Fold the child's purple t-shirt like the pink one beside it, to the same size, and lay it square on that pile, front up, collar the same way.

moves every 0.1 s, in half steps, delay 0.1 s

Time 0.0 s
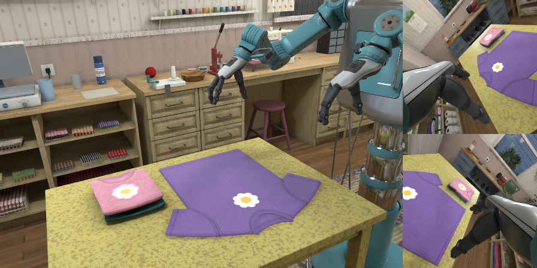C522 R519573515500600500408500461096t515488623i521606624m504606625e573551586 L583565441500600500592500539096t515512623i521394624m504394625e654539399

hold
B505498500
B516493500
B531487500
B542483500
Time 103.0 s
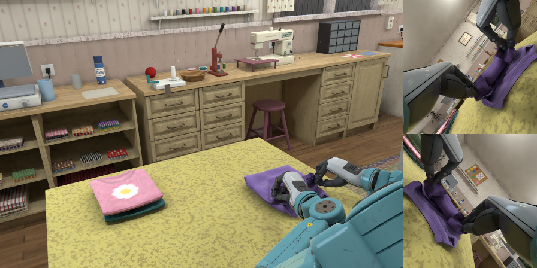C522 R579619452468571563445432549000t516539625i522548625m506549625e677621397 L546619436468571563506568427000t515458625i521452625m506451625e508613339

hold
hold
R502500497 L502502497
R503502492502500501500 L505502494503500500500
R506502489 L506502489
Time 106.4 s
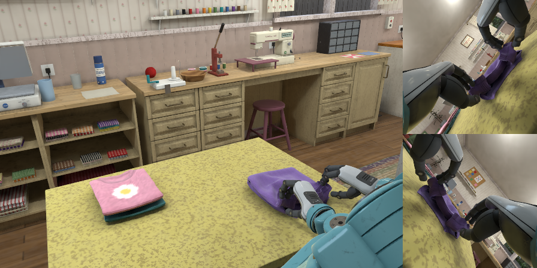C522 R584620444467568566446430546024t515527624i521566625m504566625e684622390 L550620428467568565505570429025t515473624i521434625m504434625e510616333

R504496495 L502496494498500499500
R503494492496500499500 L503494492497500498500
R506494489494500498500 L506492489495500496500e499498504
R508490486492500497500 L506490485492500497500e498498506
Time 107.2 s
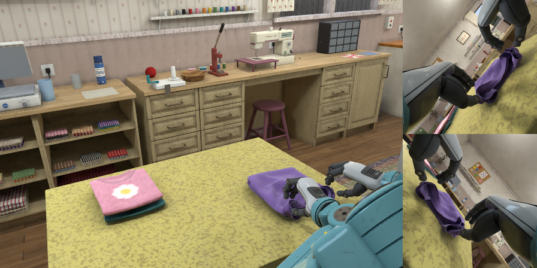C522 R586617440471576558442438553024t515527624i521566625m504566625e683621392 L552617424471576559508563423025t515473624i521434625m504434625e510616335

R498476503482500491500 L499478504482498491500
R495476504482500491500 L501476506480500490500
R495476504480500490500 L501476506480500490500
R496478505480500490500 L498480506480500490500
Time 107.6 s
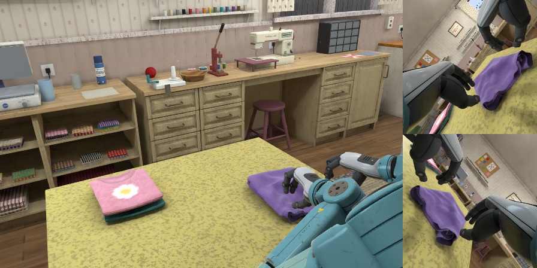C522 R585613440476585547439450561024t515527624i521566625m504566625e676621400 L552613424477585547513551415025t515473624i521434625m504434625e511614341

R495480506480500490500 L498482509482500491500
R493482510480500490500 L497482510482500491500
R490484513482500491500 L496482512480500490500
R490486513482500491500 L495484516482500491500e504478538
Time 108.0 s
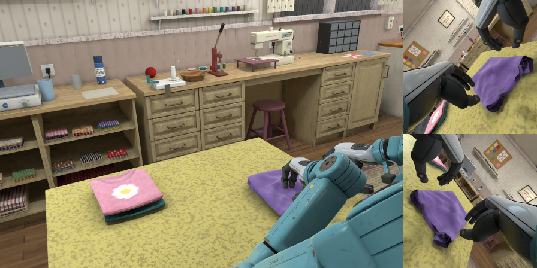C522 R584609442483593533435464567024t515527624i521566625m504566625e666619407 L552609425483592534516537408025t515473624i521434625m504434625e513612349

R490486513482500491500 L494486518483500492500
R491488516486500492500 L494488515485500494500
R492492514489500494500 L496492512488500493500
R494494508491502496500 L497494510491500496500
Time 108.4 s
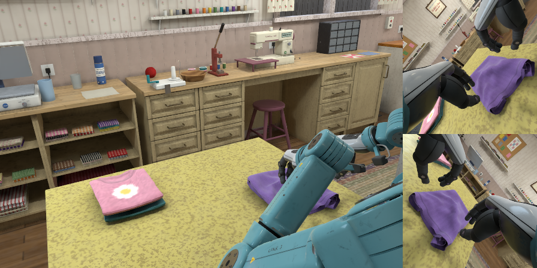C522 R582606444489597522433476570024t515527624i521566625m504566625e657616414 L551606428489597522518524405025t515473624i521434625m504434625e514608356

R496496505494500498500 L497496508494500498500
hold
R500498500500500500500
hold
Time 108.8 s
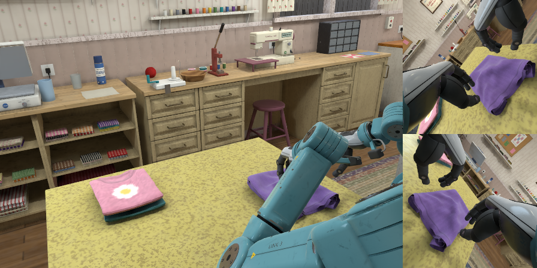C522 R582606445490598518433480571024t515527624i521566625m504566625e654615415 L551606429491598519518520404025t515473624i521434625m504434625e515607358

R500500500
B504500500
B516500500
B531501500
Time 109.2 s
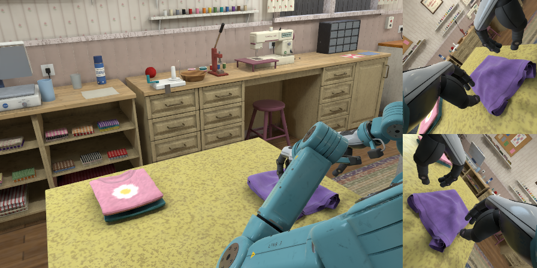C522 R581605446490598519433480571024t515527624i521566625m504566625e653615416 L550605430490598519518521404025t515473624i521434625m504434625e515607359

B542501500
B545501500
B537501500
B522501500
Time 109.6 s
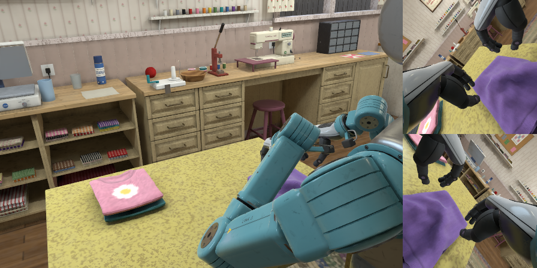C522 R573606462491598519433480571024t515527624i521566625m504566625e646615431 L541606447491598519518520404025t515473624i521434625m504434625e507607374

L504496495
L504496495
hold
hold
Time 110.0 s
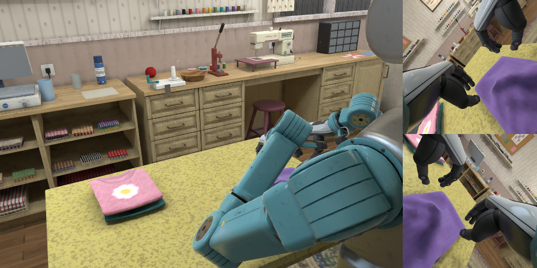C522 R571605465490598519433480571024t515527624i521566625m504566625e643615435 L540605449491598519518520404025t515473624i521434625m504434625e504607378

hold
hold
R496500509498500499500t500497500i500503500m500503500 L497500510498500499500t500503500i500497500m500497500
R490500520494500498500t500495500i500505500m500505500 L493500522494500498500t500505500i500495500m500495500
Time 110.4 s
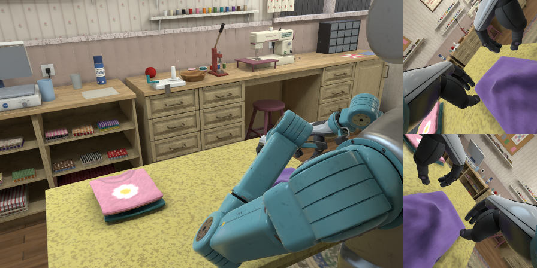C522 R571606465491598518433480571025t515527624i521567625m504567625e643614436 L540606450491598518518520404026t515474624i522433625m504433625e504607379

R484502531489500494500 L489502534489500494500e493478522
R482504537488500493500 L487504540488500493500e485464526
R480506543485500494500 L485506546486500492500e481458528
R479508544485500494500 L485508546485500494500e486458529
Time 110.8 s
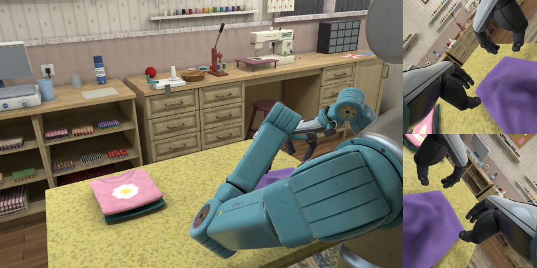C522 R567606473495600509432490573034t515523624i521571625m504571625e637610440 L537607458495599509519510402034t515478624i522429625m504429625e502600384

R480512540483500492500e481470528 L485510546483500492500e488460526
R482514537483500492500e490466533 L486512542484500491500e491460526
R485516534485500494500e488470526 L488514536484500491500e492462521
R486518529485500494500e482478517 L490518533486500492500e494466521
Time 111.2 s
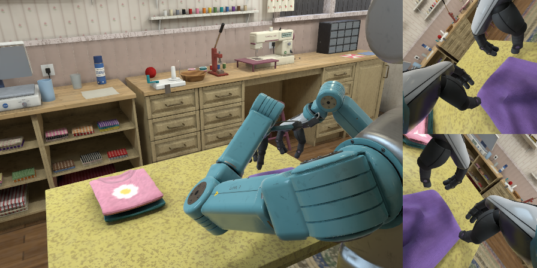C522 R563610481502600496432504573034t515523624i521571625m504571625e633604446 L534609467502600496519496402034t515478624i522429625m504429625e500591390

R488520526488500493500e490478517 L491520528488500493500e502476517
R490526523489500494500e500478517 L489524524489500494500
R491532518491500496500e501488508 L493530520491500496500
R493534512492502497500 L496536515494500495500
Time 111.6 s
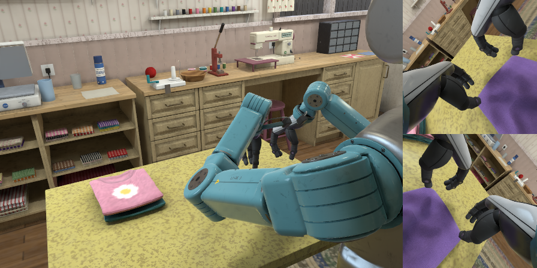C522 R561614485506599488432513572034t515523624i521571625m504571625e632600449 L533614472506599488519487403034t515478624i522429625m504429625e501587393

R496528509 L497532510495500496500
R498520506498500499500 L496522505
R499510502 L499510502
L500504500500500500500
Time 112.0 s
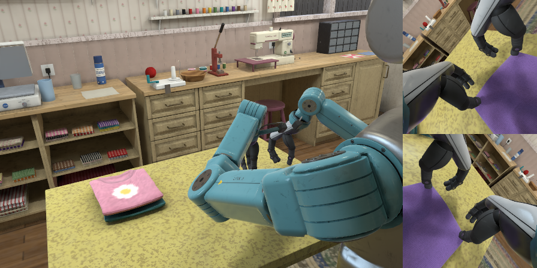C522 R560620486508599485433517572034t515523624i521571625m504571625e631600448 L532620473508599485518484403034t515478624i522429625m504429625e503589393

L500500500
R500500500
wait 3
R501500498 L501500498
hold
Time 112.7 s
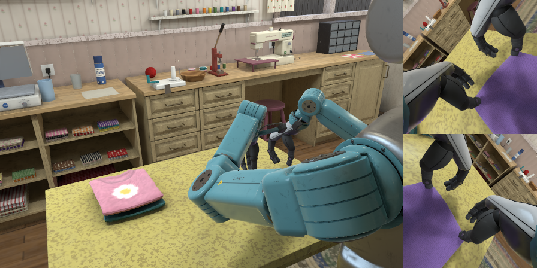C522 R560620486508599485433516572034t515523624i521571625m504571625e631600448 L532620473508599485518484403034t515478624i522429625m504429625e503589393

hold
hold
R501504498 L501504498
R501508496 L502508497
R502512494497500500500 L502510494
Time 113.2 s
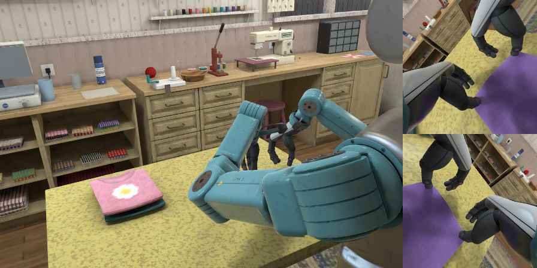C522 R560620486508599485433516572034t515523624i521571625m504571625e632601448 L532620473508599485518484403034t515478624i522429625m504429625e503589393

R503514492 L502514494
R504514495 L501516496
R501514498 L500516500499502502500
R500516500 L500516500
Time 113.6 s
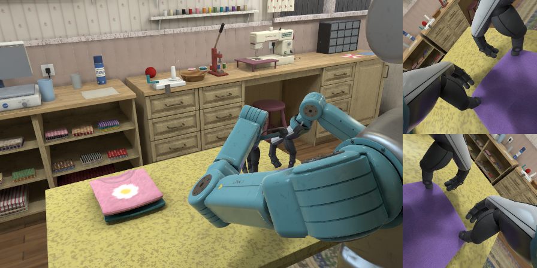C522 R561623485508598484433517572034t515523624i521571625m504571625e633602447 L533623472508599485518484403034t515478624i522429625m504429625e503591392

R500516500 L500516500
R500514500 L500512500
R500510500 L500510500
hold
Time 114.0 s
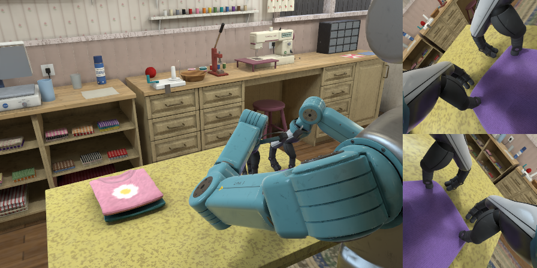C522 R561626485508598484433517572034t515523624i521571625m504571625e633604446 L533626472507598484517483403034t515478624i522429625m504429625e503592392

hold
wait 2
R500502500t500499500 L500502500t499500500
R500504500 L500504500
R500506500 L500508497
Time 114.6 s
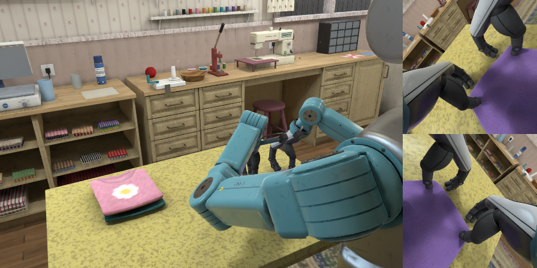C522 R561627484508598484433517572034t515522624i521571625m504571625e633604446 L533627472507598484517483403035t515478624i522429625m504429625e503592391

L500508497
L500508500
R501504498 L500508500t500499500
Rt499500500 Lt500499501
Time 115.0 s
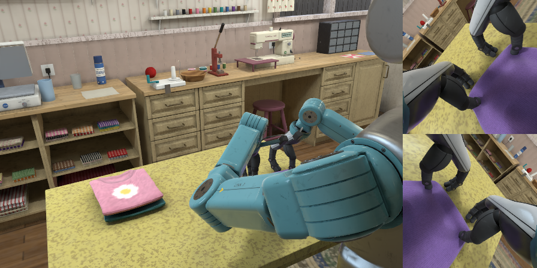C522 R561627484508598484433517572034t515522624i521571625m504571625e633604446 L533628472507599484517483403034t515478624i521429625m504429625e503593391

R500504500
R500504500 L500508500i499499501m500499501
R500506500
hold
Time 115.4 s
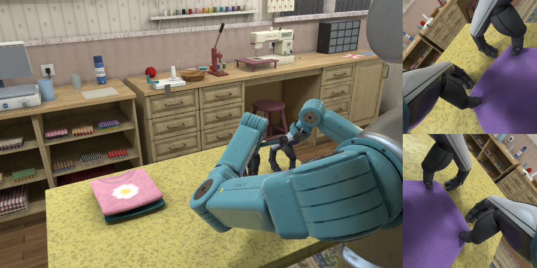C522 R561628484508598484433517572034t515522624i521571625m504571625e634604445 L533628472507599485517484403034t515478625i521430626m504429625e503593391

hold
Lt500499499i500498500
Rt500504500i500496500m500496500 L500508497t500492499i500505500m500504500
R501504498t500505500 L501508496m500505500
R504504495i500496500m500496500 L502508494t500494500i500506500m500505500
R504502495t500505500i500496500m500496500 L502506494t501495500i500506500m500505500
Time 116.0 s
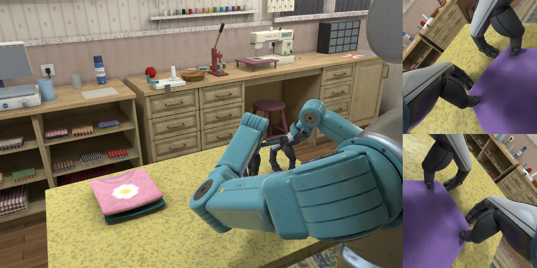C522 R561628484508598484433517572027t515525624i521567625m504567625e634605445 L533628471507599484517483403025t514474625i521434626m504434625e503593391

R502502497t500504500i500496500m500496500 L502506494t501495500i500506500m500505500
R502504494t500504500i500496500m500496500 L502508494t501495500i500506500m500505500
R502504494t500505500i500496500m500496500 L502508494t501494500i500507500m500505500
R504504495i500495500m500496500 L502508494t501494500i500507500m500505500
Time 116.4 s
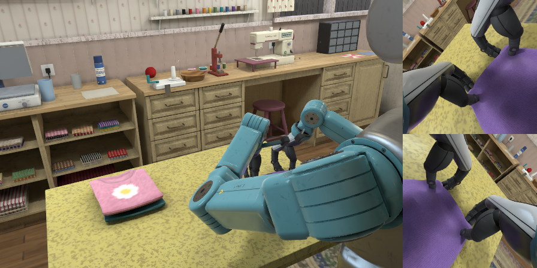C522 R562628483508598484433517572018t514529624i521563625m504562625e635605445 L534628470507599484517483403015t514470625i521440626m504440625e503594390

R504506495t501505500i500495500m500496500 L502508494t501493500i500508499m500505500
Rt501505500i500494500m500496500 Lt501497500i500509499m500506500
Rt501505500i500494500m500495500 Li500509498m500506499
R498506499t500506500i500493499m500495500 Li500504499m500506499
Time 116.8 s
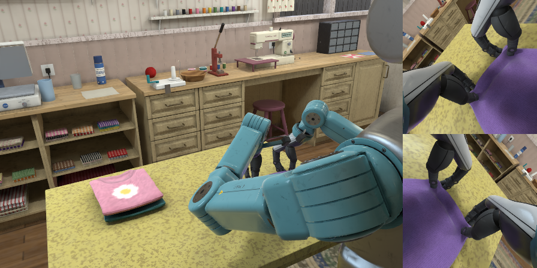C522 R562628482508598484433517572012t515532625i521559626m504559625e635605445 L534628470507599485517484403008t514468626i521445627m504444626e503594390

Rt500501500i500492499m500494500 Lt501498499m500506499
Rt500501499i500492499m500494499 Lm500506500
Ri499493499m500493499 Lt501494499i500504499m500505499
R500506500i499493498m500494499 Lt502485496i499510496m501504497
